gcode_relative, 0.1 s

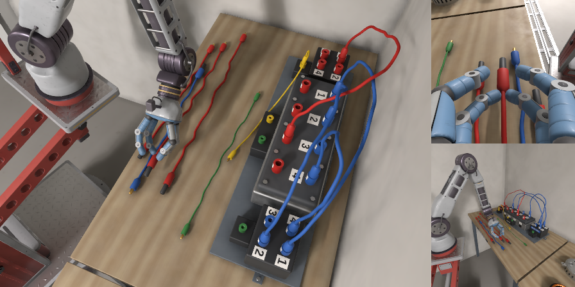R 289 -407 63, -74 -29 -60, -29 95 -10, 33, tips 18 -25 147, 18 24 147, -18 10 144, -18 -10 144. Base. Camera 30 -827 852, 41 34 -85, 64 -77 1

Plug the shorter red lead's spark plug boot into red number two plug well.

G91 G1 X2.9 Y-0.8 Z13.7 A-1.9 B-3.6 C0.3 S33.4
